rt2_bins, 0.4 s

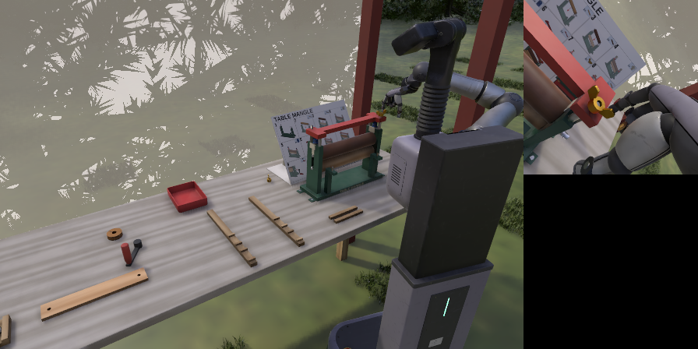R 459 -162 299, 2 2 -100, 96 26 3, 45, tips 13 -1 105, 13 78 106, 6 36 62, -8 34 55. Base. Camera -744 688 771, 85 -22 -47, -26 -96 -3

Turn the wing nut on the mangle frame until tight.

0 108 137 128 128 128 128 112 128 128 128 128 128 128 128 128 128 128 128 128 128 128 128
